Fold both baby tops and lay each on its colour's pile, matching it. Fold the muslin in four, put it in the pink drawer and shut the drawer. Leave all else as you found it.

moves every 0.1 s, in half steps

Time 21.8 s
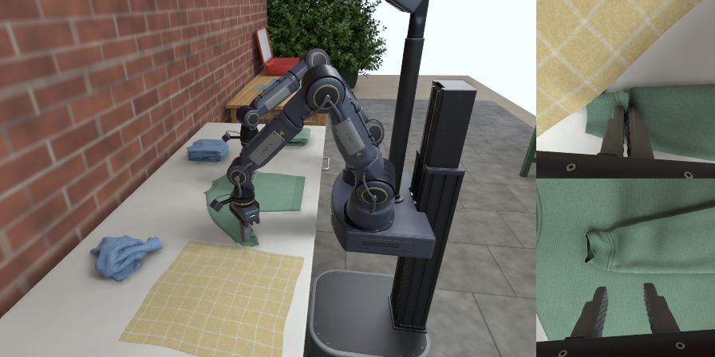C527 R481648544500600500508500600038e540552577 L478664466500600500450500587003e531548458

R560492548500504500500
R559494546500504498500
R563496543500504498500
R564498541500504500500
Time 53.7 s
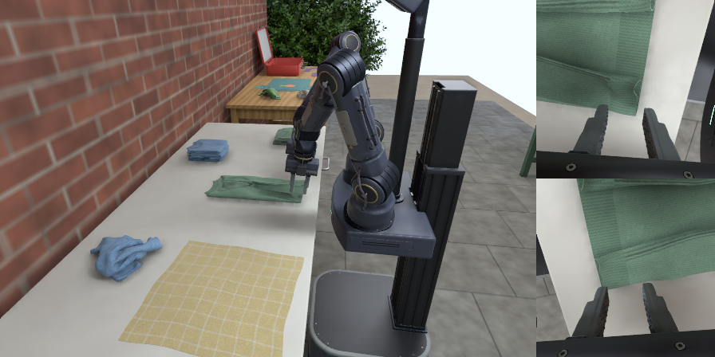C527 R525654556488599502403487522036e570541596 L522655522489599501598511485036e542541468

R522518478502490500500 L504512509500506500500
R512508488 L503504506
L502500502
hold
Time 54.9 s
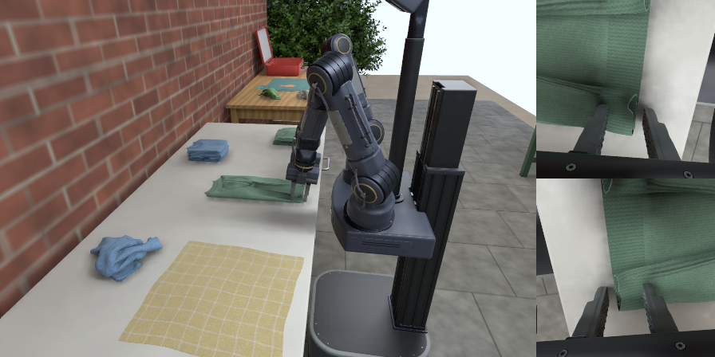C527 R528663553489599501402489517036e562542591 L523663523488599502598512483036e538543474

R502510500500500500500 L502510500
R502506500 L502510500
R502506500 L502508500
L502506500
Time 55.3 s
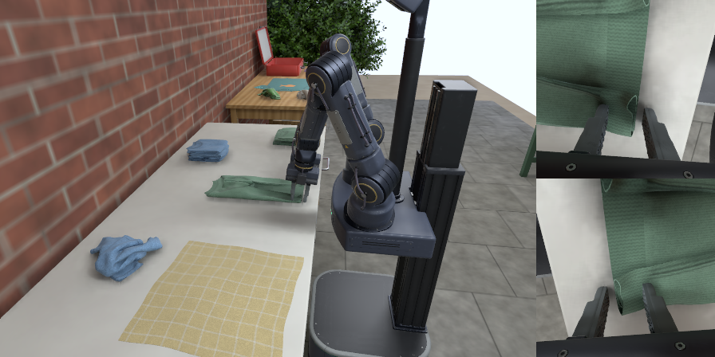C527 R528663553489599502402488517035e561542591 L523663523488599502598512483036e537543475

R502504500 L502504500
hold
R502502500
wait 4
R502502500500500500492 L502502500500500502492
R500502500 L500502500
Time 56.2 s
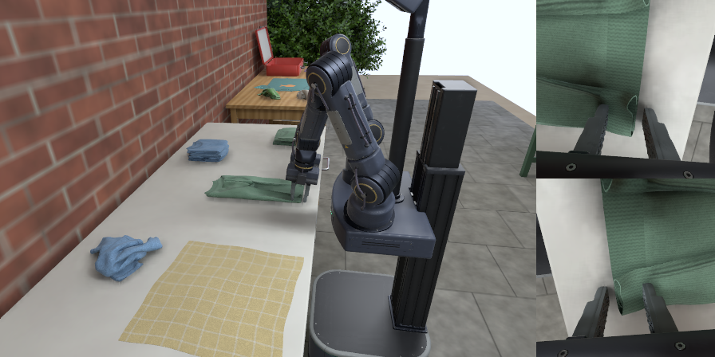C527 R528663553489599502402489517035e561543591 L523663523488599502598512483036e537543475

R498502500 L498502500
R494502501 L494502501
R488500502500500502492 L490502502500500500492
R488500502 L488502502
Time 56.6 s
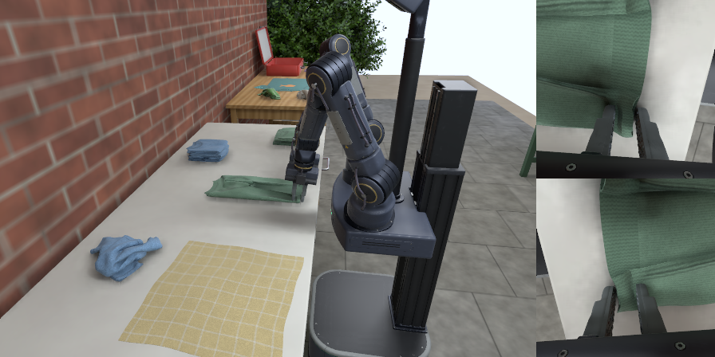C527 R527664553489599502402489517021e560543591 L522664523488599502598512483020e537543475

R492502501500500502492 L492500499500500500492
R494502501 L492502499
R496502501500500500494 L496502499500498500495
R496502501 L496504501
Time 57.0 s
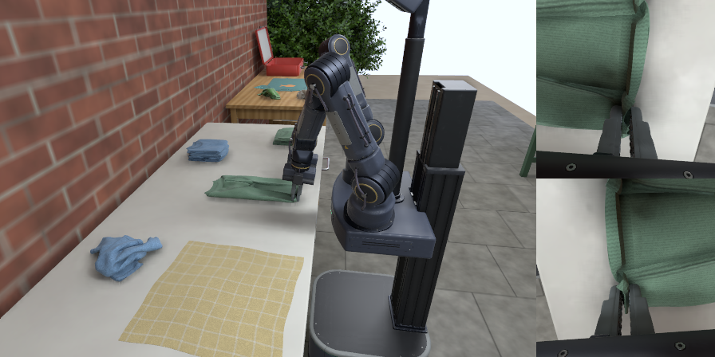C527 R525663554488599502402488517006e560543591 L520663523488599502598512483007e536544475

R500504502500502498497 L500504498500500500497
hold
R500504500500500500500
hold
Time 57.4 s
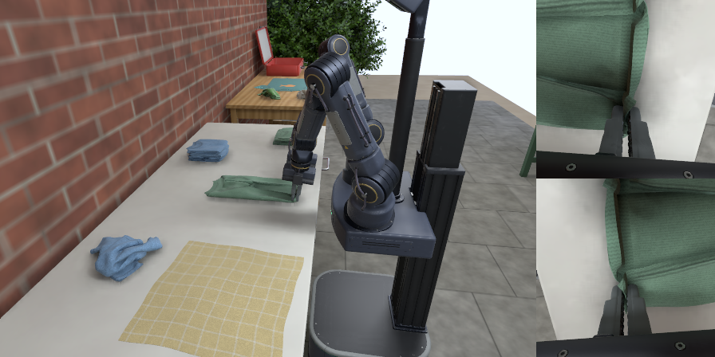C527 R525663554488599501402488518004e559543591 L519663523488599502598513483005e536544475

L500504498500500500497
hold
hold
R494492501 L494494499498500498500
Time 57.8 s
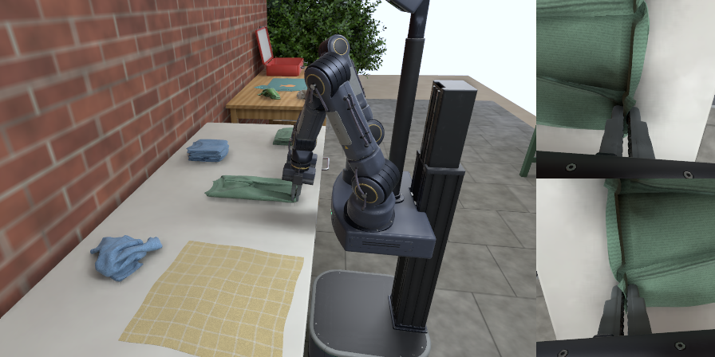C527 R525663554488599501402488517004e559543591 L519663523487599503598513483005e536544475

R484480503500500498500 L486482501
R474466505 L476466504499500496500
R472458505499500496500 L472456505
R469454506499500496500 L469454506499500496500
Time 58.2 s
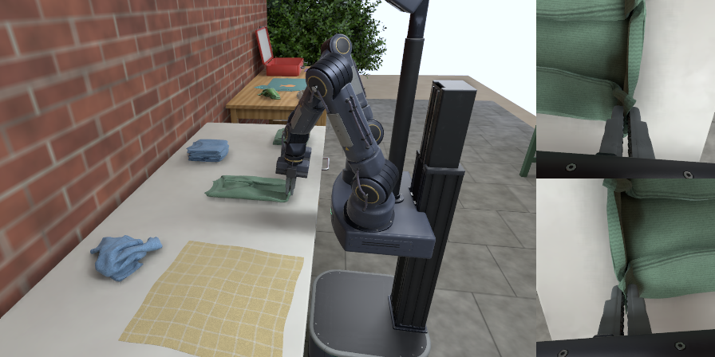C527 R519656555491600501402491517004e562543595 L514656524490599502598510483005e537543470

R467456506499500496500 L467456506499500496500
R465456507499500496500 L463456507499500496500
R465458507 L463458507499500496500
R463460507501500496500 L463460507499500496500
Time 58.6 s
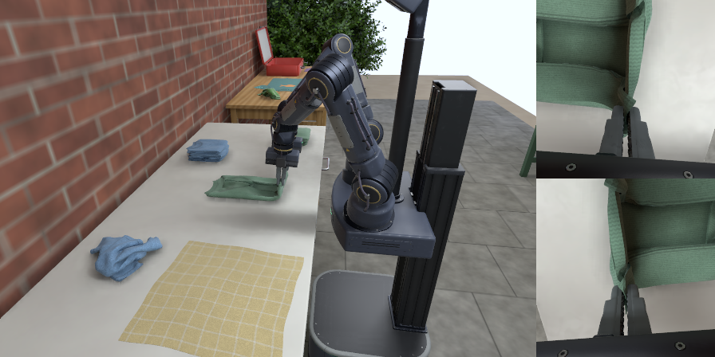C527 R511647556493600501402493518004e564543597 L505647526493600501598507483005e537544467

R461460507501500496500 L461460507499500496500
R461462507499500496500 L461464507499500496500
R457464508499500496500 L459464510499500496500
R457468508499500496500 L457468508499500496500
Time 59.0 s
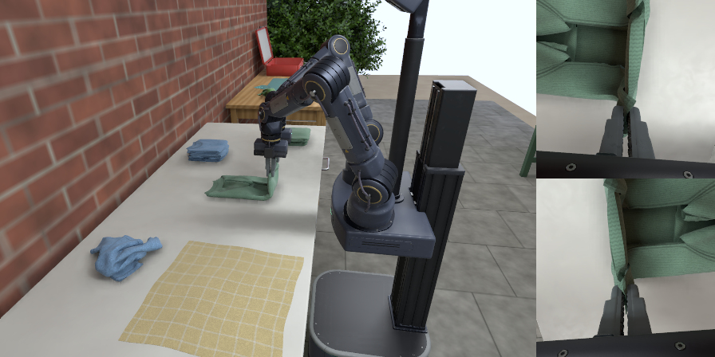C527 R502639558497600500402497518004e561544597 L496639527496600501598504483005e534545467

R455470508499500496500 L453470509499500494500
R453472509499500494500 L451474509499500494500
R451478509499500494500 L451478509497500494500
R449484509499500494500 L448484507497500494500
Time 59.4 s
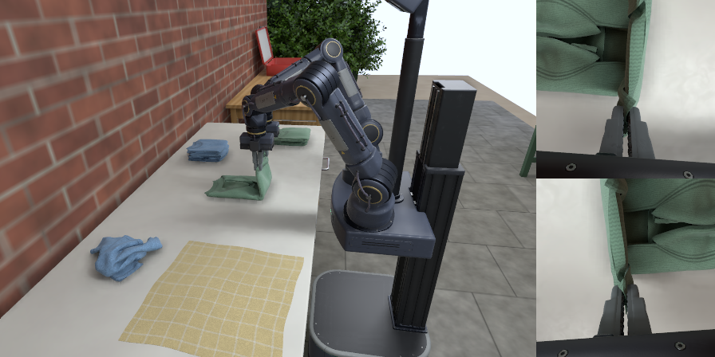C527 R491634560501600499402501518004e555547597 L486634529501600499598499482005e529548469

R449490509499500496500 L449488509499500496500
R447496510499500496500 L447496510499500496500
R447502510501500494500 L447502510499500494500
R449508509501500494500 L447510510499500494500
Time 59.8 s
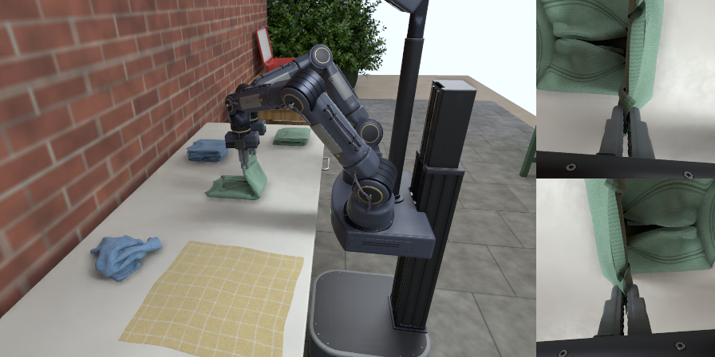C527 R481633561505600499402505518004e546552595 L476634531505600499598495483005e521553474

R449512509499500496500 L447514510499500494500
R451518511499500496500 L450518507499500496500
R453524509499500496500 L454522506499498496500
R455528508499500496500 L455528508499500496500
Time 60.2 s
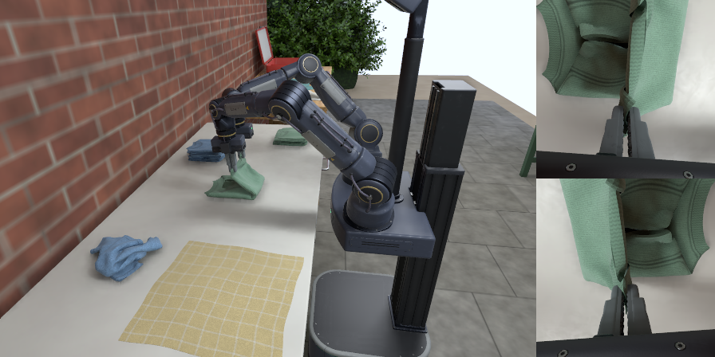C527 R469638564509600498402509517004e535559593 L463638533509600498598490483004e513561480

R457530508499500496500 L457530508499500496500
R459532508499500496500 L457532508499500496500
R459534508499500496500 L459534508499500496500
R461536507499500496500 L461538507499500496500
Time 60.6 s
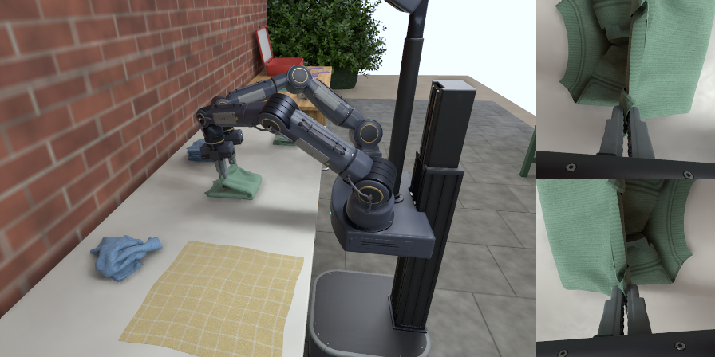C527 R459645565513599498402513517004e526569590 L454646535513599497598487483004e506571486

R463538507499500496500 L463540507499500496500
R463540509499500496500 L462540505499500496500
R465540508499500496500 L464540505499500496500
R470538505 L470538505
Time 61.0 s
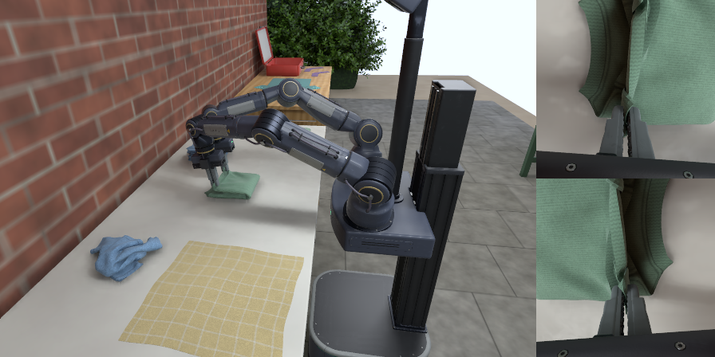C527 R452653567516599497403516517004e518580587 L446653536516599497597484483004e500583492

R476534502500500498500 L476534504500500498500
R482524503 L482524503
R488518502 L488516502
L496506501
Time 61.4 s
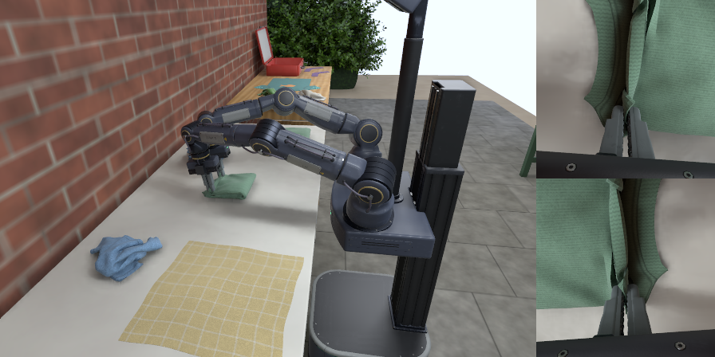C527 R447659568517599497403517517004e514588584 L441659537517598497597483483005e498592497

L502502500
R502498500
hold
hold
hold
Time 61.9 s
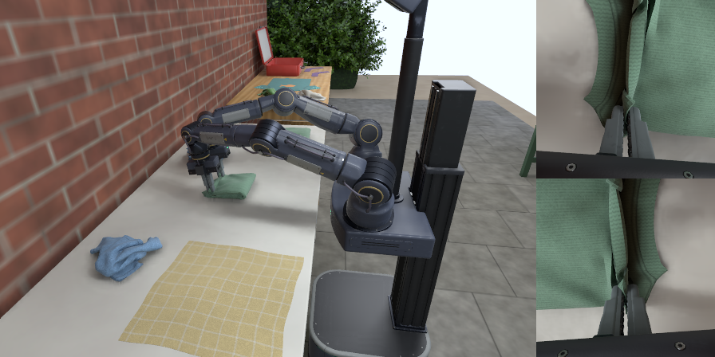C527 R447659568517599497403517517004e514589584 L441660537517599497597483483005e498592497

R500498500502500500528 L500498500500500500527
R498496500 L496496501
R490496500501498504500 L490496502501500506500
R484496503502498510500 L486496501502500510500
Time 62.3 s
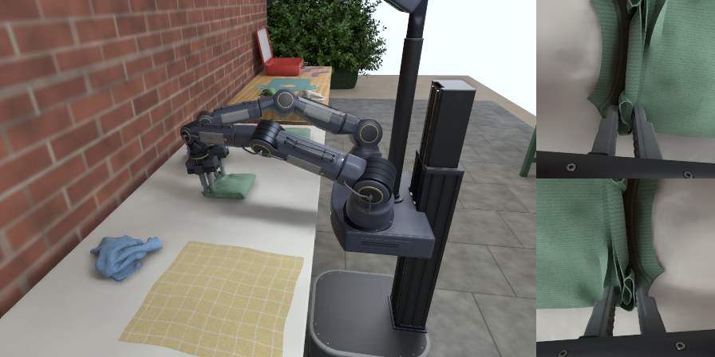C527 R445659568515599498403515517028e513590583 L439659537514599497597485483021e497593498

R480494504503500514500 L480494502502500512500
R478492504503500514500 L478492504503500514500
R480488504503500514500 L480488504503500516500
R484484503503502514500 L484482501503502514500
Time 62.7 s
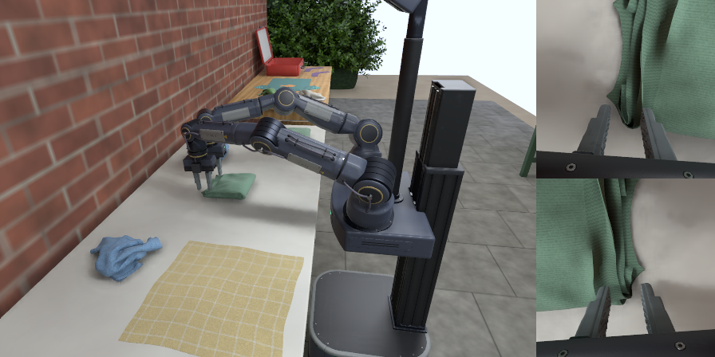C527 R441657569505600500402505517032e514588583 L435658538505600499598495483032e498591497

R494476501502508510500 L492476499502508510500
R504472501501514506500 L502470498501514504500
R512468500501522504500 L507466495500522502500
R516466499500528502500 L511466494500528502500
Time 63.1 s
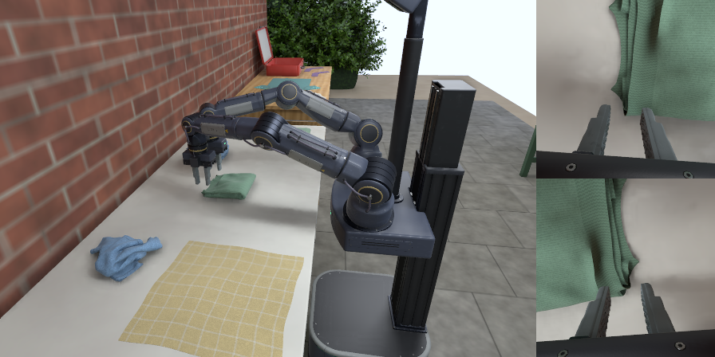C527 R441651569501600500405501530032e517582584 L434651537501600499595499470032e499587495

R520474500500532500500 L513474492502532502500
R525486502500532500500 L513484492502532502500
R527492505500532500500 L513492492500530500500
R532492506500532500500 L515492493500532500500
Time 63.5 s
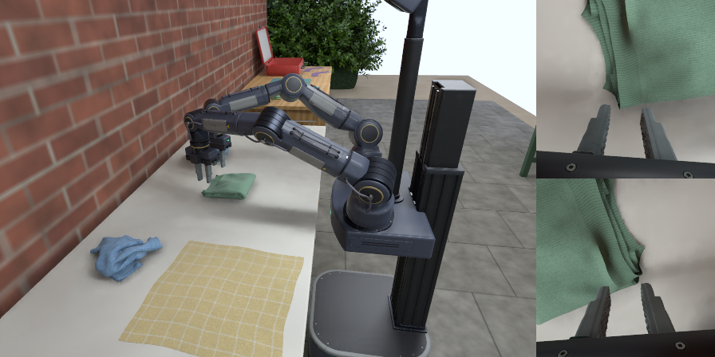C527 R446649570501600500414501551032e521575586 L437649536501600500586499449032e501582492

R536492510500530500500 L515494493500532500500
R543492510502532500500 L517494491500532500500
R545494514500532500500 L519494492500532500500
R547496514500532500500 L519494492500532500500
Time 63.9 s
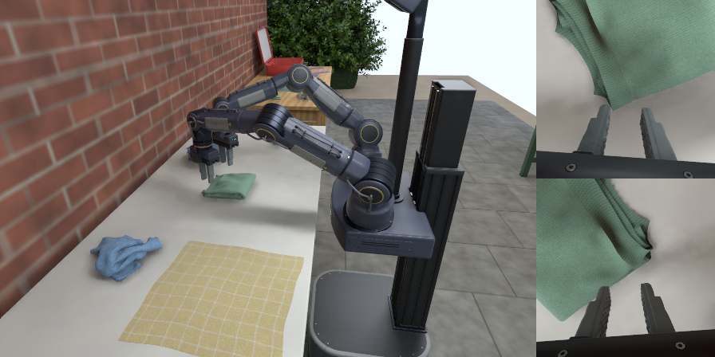C527 R453648572501600500427500568032e527567590 L440648535500600500573500432032e502578488

R546496516500528500500 L517496493500528500500
R541496513500524500500 L515498493500524500500
R532496510500518500500 L513498494500518500500
R523498506500512500500 L509498496500512500500
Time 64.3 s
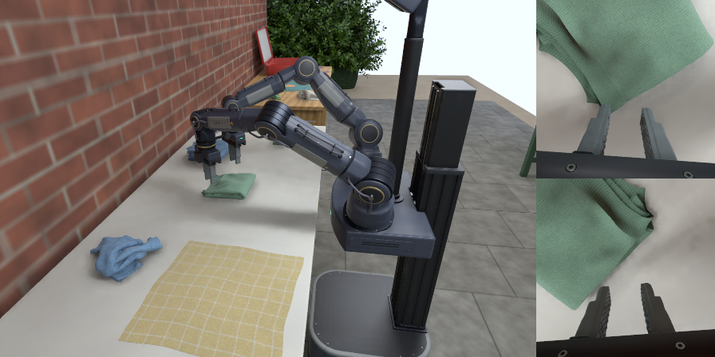C527 R462647575500600500441500581032e533561592 L443647533500600500559499419032e503576485

R515498503500506500500 L506498497500506500500
hold
R502498500
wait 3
R502498498
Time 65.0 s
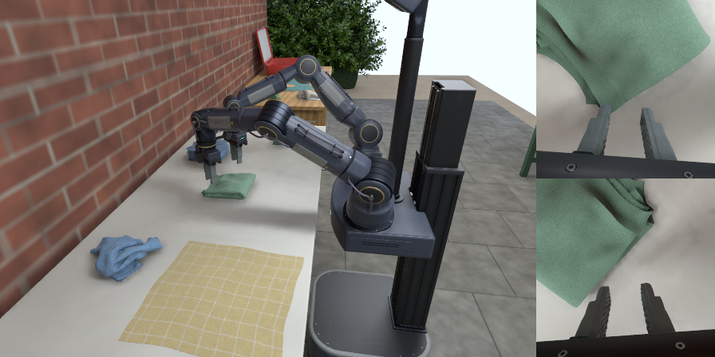C527 R463647575500600500442500582032e535560593 L443647533501600499558499418032e503575484

hold
hold
hold
R502494500 L502494500
R502484500e494492503 L502484500e495492497
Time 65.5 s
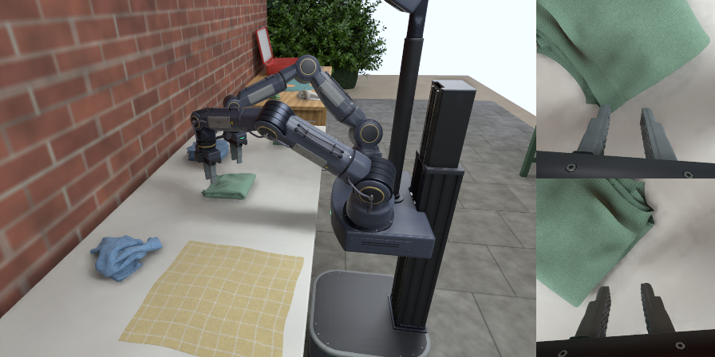C527 R463646575500600500442500582032e535560593 L443647533501600499558499418032e503575484

R502468498e494474503 L502468500e495474497
R502454500e494462501 L504454499e498460498
R502444500e498458498 L504444499e500456502
R502448500e498460498 L502450500e500460502
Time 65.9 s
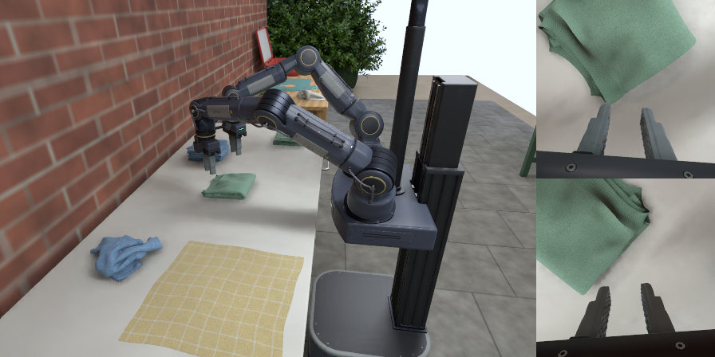C527 R463636575500600500442500582032e535552593 L443636533500600500558499418032e503567484

R502454500e496462499 L500456500e498462502
R502458500e496462499 L502458500e498462502
R502458500e496464499 L502456500e498462502
R502460498e494464499 L502460500e498464502
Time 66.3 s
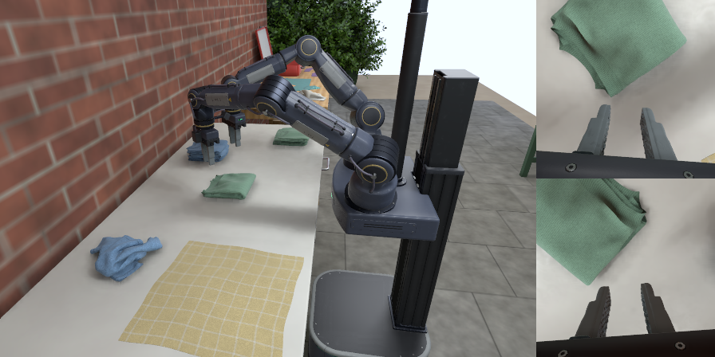C527 R463628575500600500442500582032e535543593 L443629533500600499558499418032e503558484

R502462500e494464499 L502462500e498464500
R502466500e492464499 L502466498e496464501
R504480499e492478499 L502480498e496476501
hold
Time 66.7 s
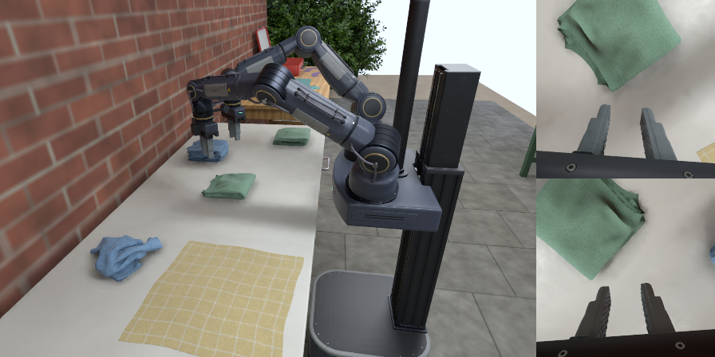C527 R463622575500600500442500582032e534535593 L443622533500600500558499418032e503551484

R502500500
hold
hold
hold
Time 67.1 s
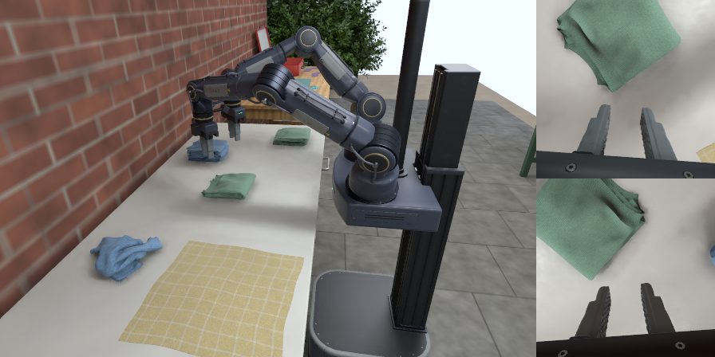C527 R463622575500600500442500582032e534535593 L443622533501600499558499418032e503551484

B502495500
B506484500
L503498504 B511472501
B513467501
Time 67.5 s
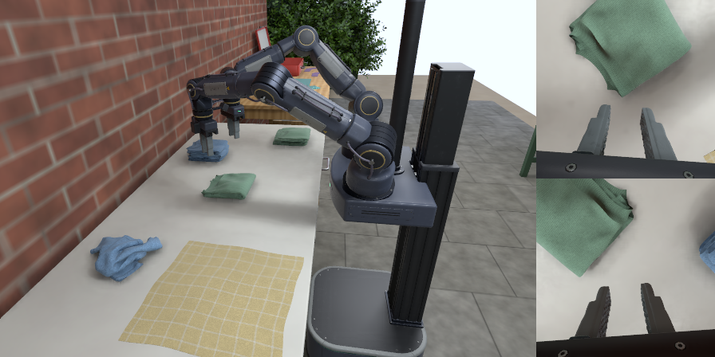C527 R462622581500600501442500582032e533536599 L442622539500600500558500418032e501551490

B510474500
hold
hold
R504494487502500500500
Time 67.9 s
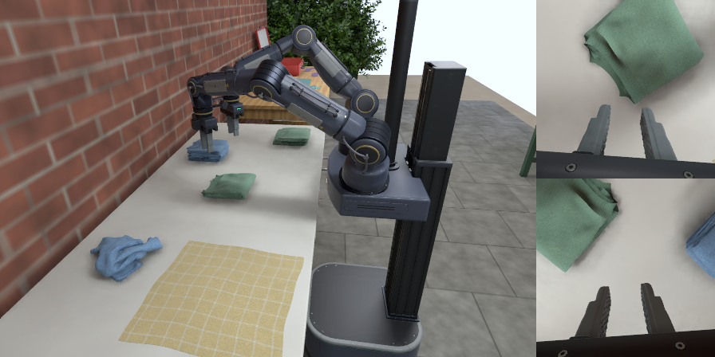C527 R461622588500600500442500582032e532535606 L441622546500600500558499418032e500550497

hold
hold
hold
hold
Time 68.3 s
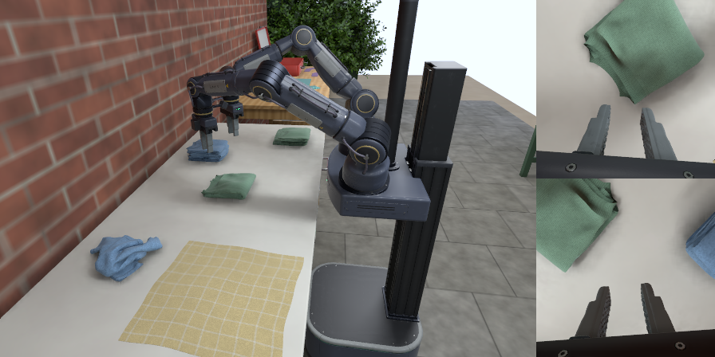C527 R460622588501600500442500582032e532536606 L440622547501600499558499418032e500551497

R504498497500502500514 L502498498500500500514
R513502496498506500500 L502502500500506500500
R525506493494514499500 L502506502498512500500
R535512490492522499500 L505510503496518501500
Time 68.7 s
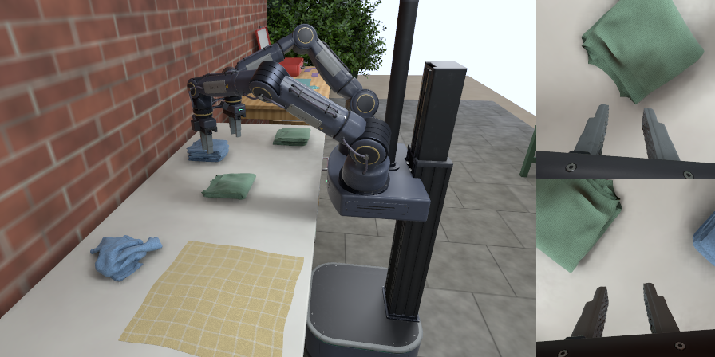C527 R464623587501600497449503586044e533534607 L440623547501600498553498415042e500551497

R540516487490526500500 L505514505496524501500
R542520484487528498500 L504518509496526501500
R540522483487530498500 L504520511494526499500
R535524481487530498500 L505524515494524499500
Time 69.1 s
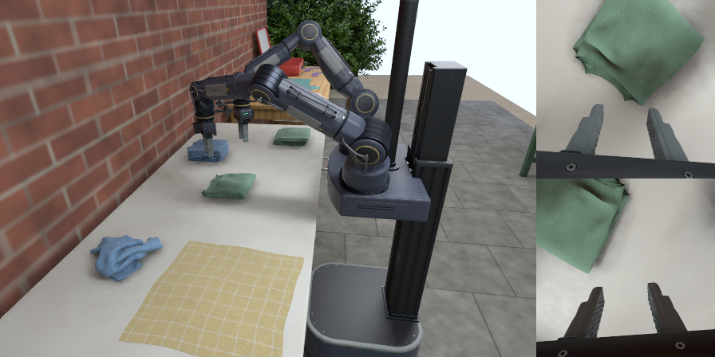C527 R472628584500599489468511594046e537531609 L441627549500600494536495407046e499554500

R533524480488530500500 L505526517496524501500
R527526479488530500500 L506528519496526501500
R521526480487528498500 L506526521496526501500
R517528481487528498500 L507530525496526501500
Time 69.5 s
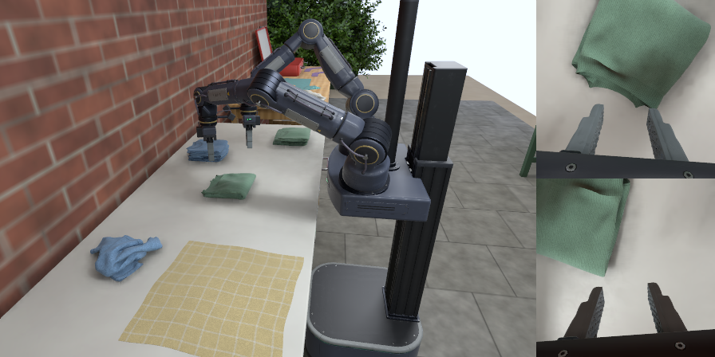C527 R477634580498598480489520597046e539530611 L442634554499600491518492402046e498558505

R512530479487528498500 L507530525496526501500
R507536472487526498500 L512538530494526499500
R502538469489520498500 L513542538494526499500
R502540465489516498500 L516544542494524499500
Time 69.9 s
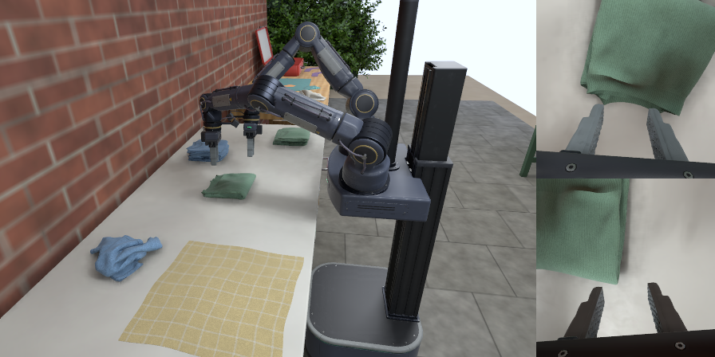C527 R478641575496596473505527596046e536533611 L443641560498599488501488401046e497563512

R499540464489514498500 L518544543494522499500
R498534468491512498500 L519538539494518499500
R499528472494508499500 L516532534496516499500
R500522476496506501500 L513524526498512498500
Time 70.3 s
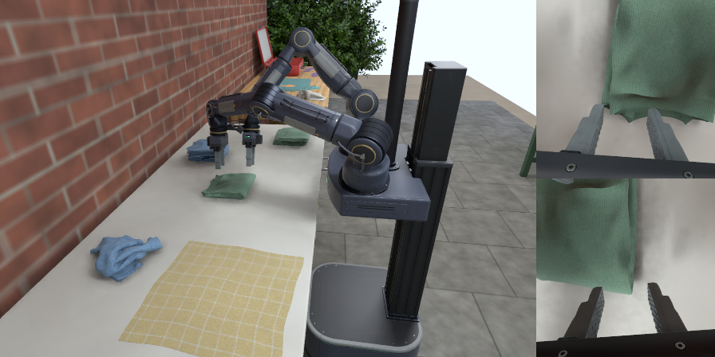C527 R477649568494594467514533593046e531537610 L447651569497599484485483403046e498571521

R499516484496504501500 L510516519498508500500
R501506492 L506506509
R501500496500502500500 L504502501
hold
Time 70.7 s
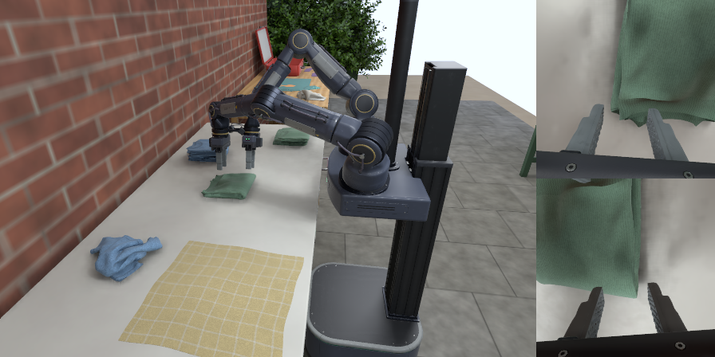C527 R477651566494594466516534593046e530539609 L448652571497598483483483403046e499573523

R502498498500500500500
R502500500 L502500498
R500510498 L502510498
R499520494 L501522496
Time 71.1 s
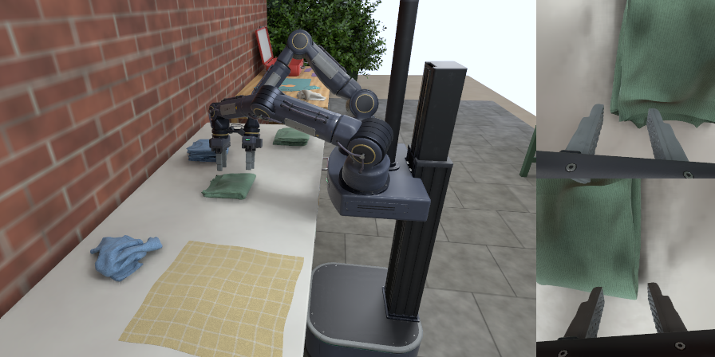C527 R477653566494594466516534593046e529539609 L448654571497598483483483403046e498573523

R499524492502500500500 L501528494498500498500
R501524494 L501526494
R501524494 L501526494
R499526494 L501528494
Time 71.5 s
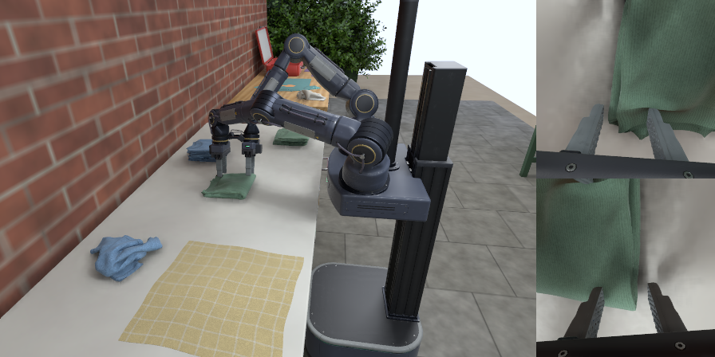C527 R477657565494594467516534593046e526543608 L447659570497598482483482403046e498577524

R499526494502500500500 L501528494
R501524494 L501526494
R501516494 L501518496
R499510496 L501518494498500500500
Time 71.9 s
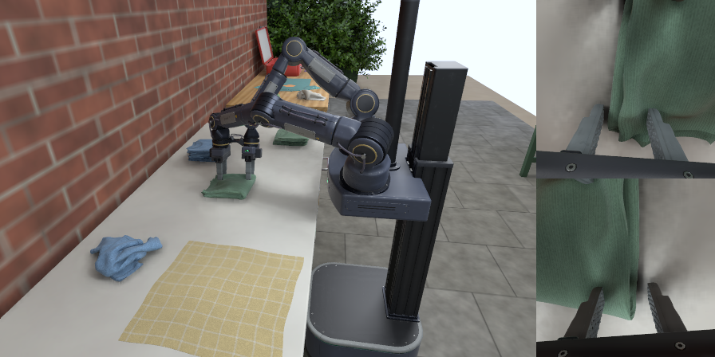C527 R476662564494595468516533593046e523545606 L447663570497598483483483403045e497579524

L501514496
R499506496 L501512496
L501510496
R500504498 L501508496
hold
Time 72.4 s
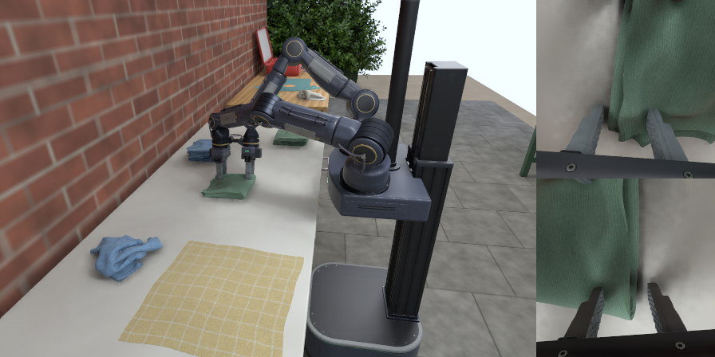C527 R476662564495595468517532593046e523545606 L447663570497598483483482403045e497579524

R500502498 L502506498
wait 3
R499504496498500500460 L501506496498500500460
R499504494498500500460 L501506494498500500460
R499504492500500502460 L500506490498500500460
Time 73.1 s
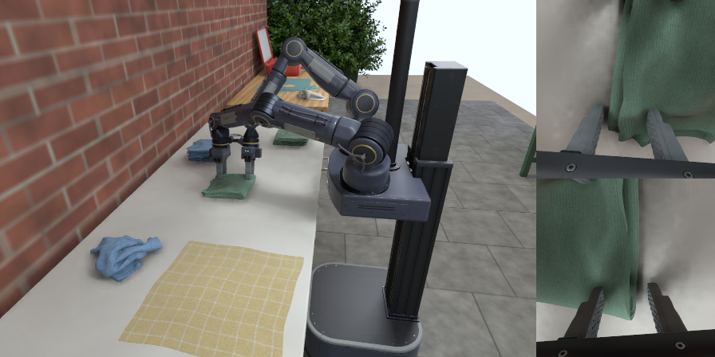C527 R476662564495595468517532593046e523545606 L447663570497598482483482403045e497579524

R498504488 L499506484498500500461
R501500486500500500466 L499504484
R502498489 L502506487
R502504491 L502506487
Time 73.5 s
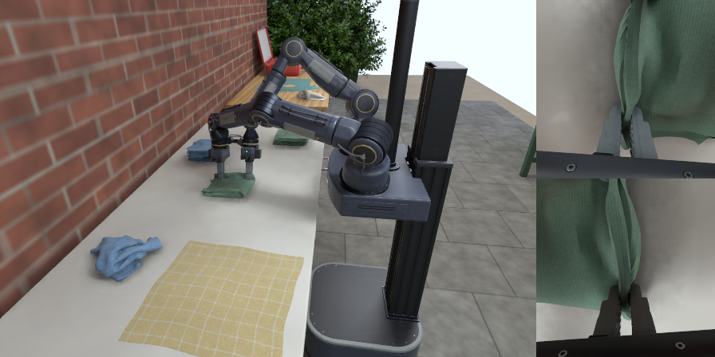C527 R476661562494595468517533593009e523545605 L447663568497598482483481403008e497578523

R501506492 L500506488
R501504492 L500506488
R503502493 L500506490
hold
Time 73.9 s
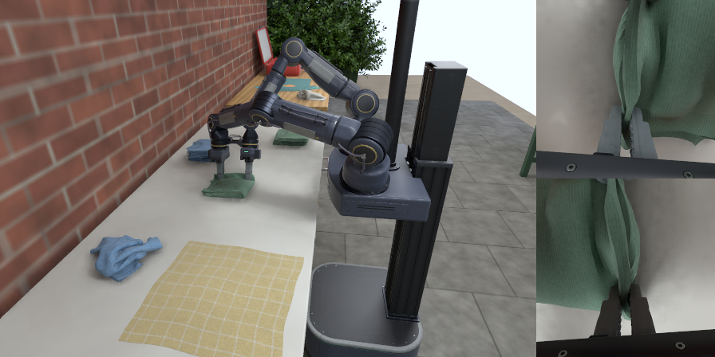C527 R475661561494595468517533593009e522545604 L447663566497598482483482403008e496577521

hold
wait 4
R503496493 L501496492502500500500
R502484489502498498500 L499486486
R501470484506498497500 L499472482506500501500
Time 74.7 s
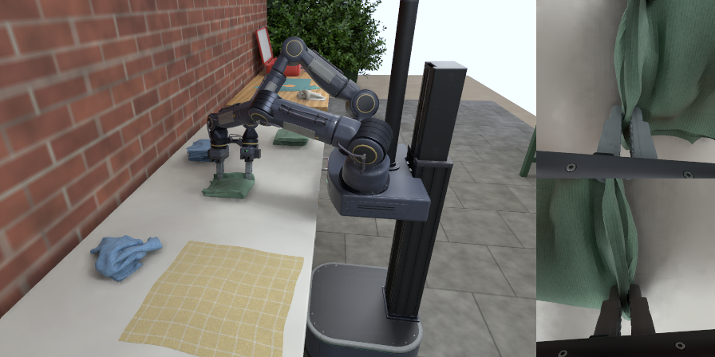C527 R475660560495595468516532593008e523544603 L446662565498598483483482403008e496576520

R501462482508500499500 L501458482508500501500
R500456480506500499500 L500450480508500499500
R501456482506500499500 L501454482508500499500
R499458482506500499500 L498456480508500499500
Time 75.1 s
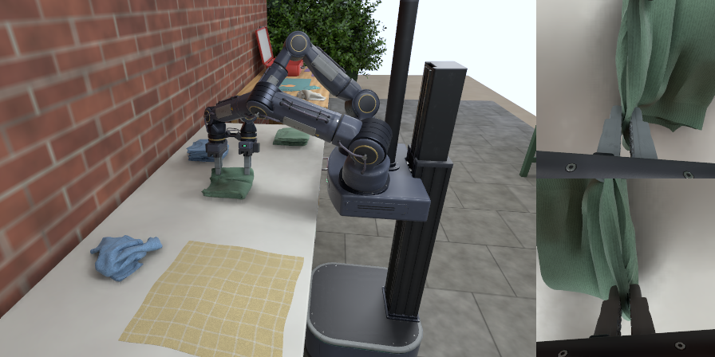C527 R475651556496596473517527595008e526539597 L446653561498599488483488402008e496567512

R500460478506500499500 L498458478508500499500
R502460475506500499500 L500458476506500499500
R501460473508500499500 L501458473506500499500
R501460473508500499500 L503458473506500499500
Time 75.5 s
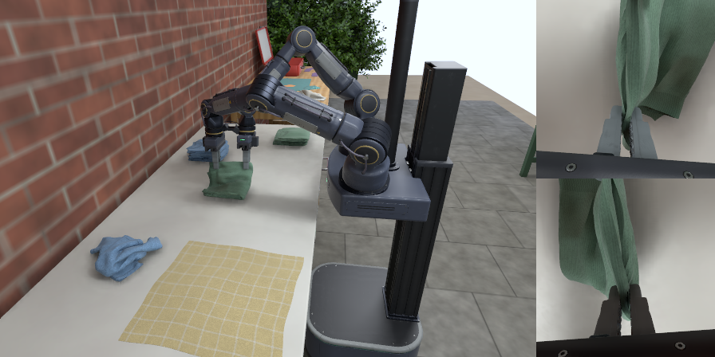C527 R475644552496597477517523596008e530534591 L445645557498600493483493402008e496560504

R504460475508500499500 L503458473508500499500
R506458479506500499500 L504456479508500499500
R507458484506500499500 L508456486508500499500
R509454492508500499500 L511452492506500499500
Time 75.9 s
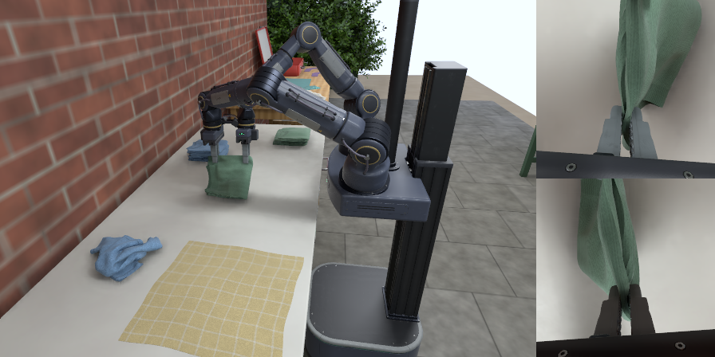C527 R475634546497599483517517597008e533531586 L446635552499600499483499402008e498554497

R512452498508500499500 L513452496506500499500
R516454499506500499500 L516452499
R518454501506500499500 L518454501504500499500
R520454500506500497500 L520454500506500499500
